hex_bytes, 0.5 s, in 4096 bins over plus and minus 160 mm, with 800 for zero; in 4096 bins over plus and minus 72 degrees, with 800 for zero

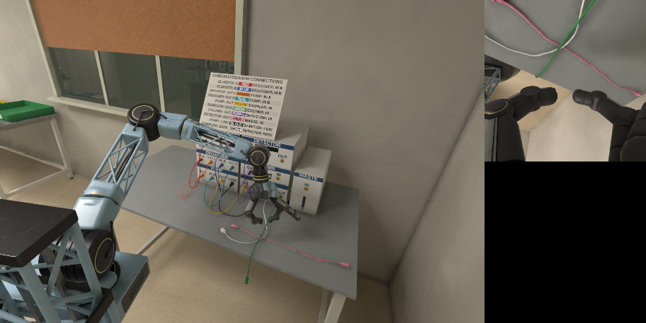R 122 656 764, 15 95 -26, 98 -11 14, 21, tips 0 -24 158, 30 125 157, 0 21 160, -30 125 157. Base. Camera 774, 2 45 89, 100 -4 0

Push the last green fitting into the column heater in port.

72C5E5A97915791B4CDBC800800800800800800800800800800800800800800800
